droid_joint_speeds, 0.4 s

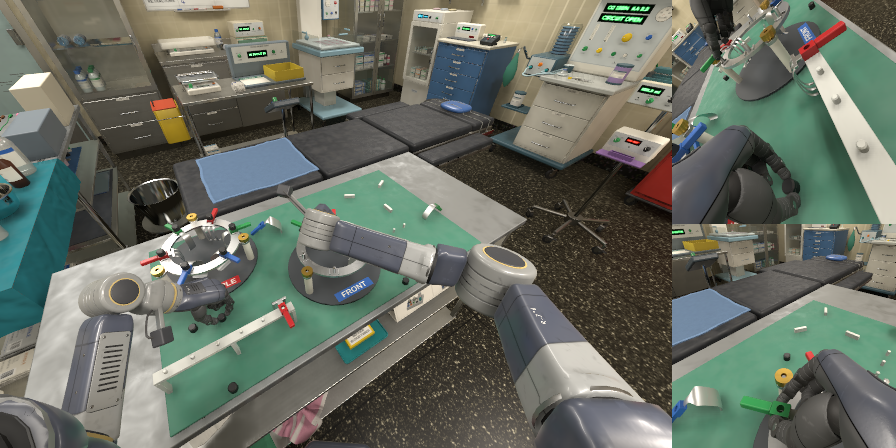R joints 1 72 -82 72 24 -69 121, 618 117 119, 30 51 -80, 87 -50 1, 3, tips 15 34 123, 16 60 125, 7 45 63, -10 42 56, -22 42 51. L joints 91 27 -69 107 58 -91 -48, 396 302 22, 0 0 -100, -74 68 0, 6, tips 15 -32 124, 16 -63 125, 7 -43 74, -10 -40 66, -21 -39 60. Torso joints 588. Base. Camera 116 7 605, 73 4 -68, 6 -100 0

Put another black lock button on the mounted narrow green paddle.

[-0.01, -0.03, -0.07, -0.05, -0.03, 0.07, 0.06, 0.91, -0.002, -0.031, 0.008, -0.004, 0.034, 0.008, 0.000, 0.000, 0.000, 0.000, 0.000, 0.000, 0.000, 0.000, 0.000, 0.00, 0.00, 0.00, 0.00, 0.00, 0.00, -0.01, 1.00, 0.003, -0.028, -0.009, 0.005, 0.028, -0.009, 0.000, 0.000, -0.008, 0.000, 0.000, -0.006, 0.002, 0.000, -0.008, 0.001, 0.000, 0.000, 0.000]
